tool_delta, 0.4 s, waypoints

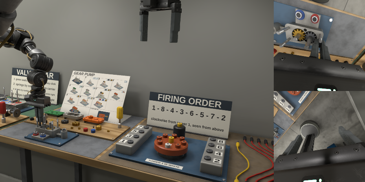R 57 -2 679, 0 100 0, 61 0 -79, 110. L -472 414 1142, 0 100 0, -92 0 39, 7. Camera 484, 1 22 98, 100 -3 0

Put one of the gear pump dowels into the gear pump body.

R502500500500500500500 L500500517500500500493
